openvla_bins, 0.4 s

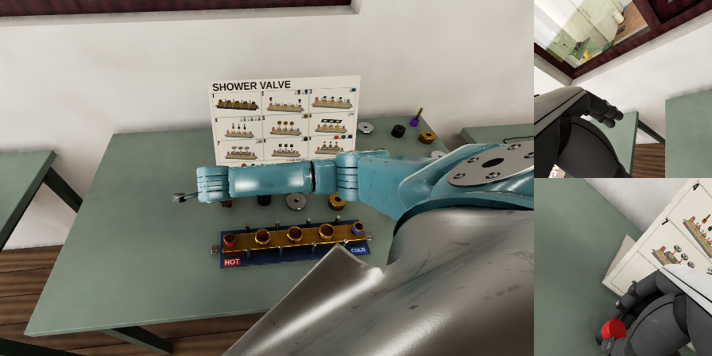R -111 57 716, 0 64 77, 5 -76 64, 19, tips 15 28 124, 24 62 126, 7 63 125. L -302 -201 217, 0 64 77, 67 57 -48, 96, tips 15 12 123, 21 -106 124, 4 -106 125. Base. Head -42 50. Camera 621, 0 -64 -77

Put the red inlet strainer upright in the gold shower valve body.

130 111 97 128 123 123 10 128 130 127 127 125 127 127 127 128 128 128 128 128 128 128 255 128 128 128 128 128 128 128 128 128 128 128 128 128 128
